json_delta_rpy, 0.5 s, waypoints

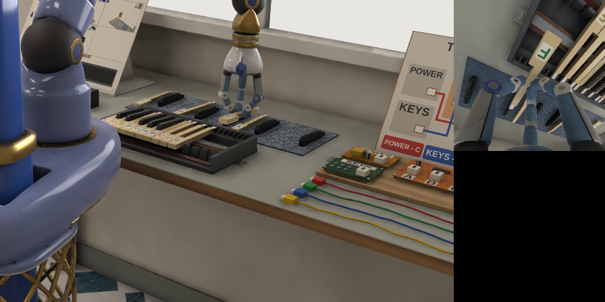R 432 -255 87, -5 1 -100, 27 96 -1, 6, tips 0 -15 146, 6 7 143, -5 7 143. Base. Camera -1140 -750 611, 89 29 -35, 33 -94 5

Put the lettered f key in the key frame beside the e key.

{"arm": {"position": {"x": -76.9, "y": 63.9, "z": -7.6}, "rotation": {"roll": 1.0, "pitch": 3.4, "yaw": 0.9}, "grip": 0.07, "thumb": {"thumb_x": 0.0, "thumb_y": 23.8, "thumb_z": -13.9}, "index": {"index_x": -19.9, "index_y": -15.2, "index_z": -17.0}, "middle": {"middle_x": 18.9, "middle_y": -15.2, "middle_z": -16.1}}, "base": {"forward": 0.0, "left": 0.1, "turn_left": 0.0}}
